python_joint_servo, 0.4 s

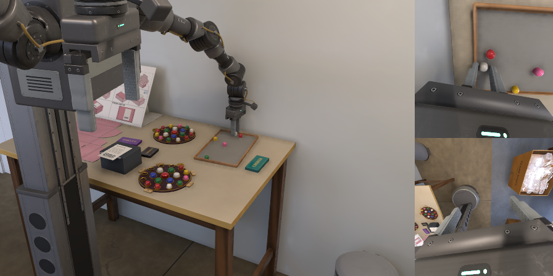R joints -13 138 16 107 -71 43 127, 414 -479 591, 0 0 -100, 0 -100 0, 110. L joints 49 64 -118 43 -25 25 -104, 310 737 26, 0 0 -100, -27 -96 0, 26. Torso joints 913. Base. Camera 687 -928 779, -27 87 -42, 96 30 0
right.servo_j([-0.222, 2.400, 0.283, 1.862, -1.247, 0.749, 2.210])
right.gripper.move(0.110)
left.servo_j([0.851, 1.111, -2.057, 0.759, -0.444, 0.445, -1.819])
left.gripper.move(0.026)
torso.move(0.913)
base.move(0.000, 0.000, 0.000)

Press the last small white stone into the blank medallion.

left.servo_j([0.850, 1.109, -2.057, 0.756, -0.443, 0.447, -1.819])
left.gripper.move(0.000)
